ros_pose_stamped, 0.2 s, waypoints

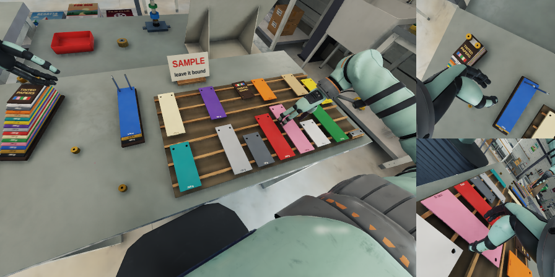R 314 -462 40, 0 0 -100, 12 99 0, 65, tips 13 1 104, 18 78 105, 3 78 105. L 621 159 148, -18 -70 -69, -33 -62 71, 30, tips 13 -18 104, 20 -60 106, 5 -61 105. Base. Head -26 49. Camera 169 -35 426, 42 -29 -86, -42 -90 9
right_pose: {position: {x: 0.3139, y: -0.4624, z: 0.0403}, orientation: {x: 0.059, y: 0.998, z: 0.001, w: 0.001}}
right_gripper: {position: 0.0650}
right_thumb: {thumb_x: 0.0129, thumb_y: 0.0005, thumb_z: 0.1044}
right_index: {index_x: 0.0180, index_y: 0.0781, index_z: 0.1054}
right_middle: {middle_x: 0.0031, middle_y: 0.0782, middle_z: 0.1049}
left_pose: {position: {x: 0.6212, y: 0.1592, z: 0.1481}, orientation: {x: 0.900, y: -0.189, z: -0.016, w: 0.394}}
left_gripper: {position: 0.0299}
left_thumb: {thumb_x: 0.0128, thumb_y: -0.0181, thumb_z: 0.1043}
left_index: {index_x: 0.0197, index_y: -0.0604, index_z: 0.1056}
left_middle: {middle_x: 0.0053, middle_y: -0.0608, middle_z: 0.1053}
base: {forward: 0.0000, left: 0.0000, turn_left: 0.000}
head: {pan: -0.449, tilt: 0.852}

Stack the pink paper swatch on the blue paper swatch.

right_pose: {position: {x: 0.3145, y: -0.4620, z: 0.0305}, orientation: {x: 0.059, y: 0.998, z: 0.001, w: 0.001}}
right_thumb: {thumb_x: 0.0126, thumb_y: 0.0002, thumb_z: 0.1044}
right_index: {index_x: 0.0180, index_y: 0.0783, index_z: 0.1054}
left_pose: {position: {x: 0.6212, y: 0.1594, z: 0.1481}, orientation: {x: 0.899, y: -0.189, z: -0.016, w: 0.394}}
left_gripper: {position: 0.0301}
left_thumb: {thumb_x: 0.0129, thumb_y: -0.0172, thumb_z: 0.1047}
left_index: {index_x: 0.0196, index_y: -0.0605, index_z: 0.1056}
left_middle: {middle_x: 0.0052, middle_y: -0.0609, middle_z: 0.1053}
base: {forward: 0.0001, left: 0.0000, turn_left: 0.000}
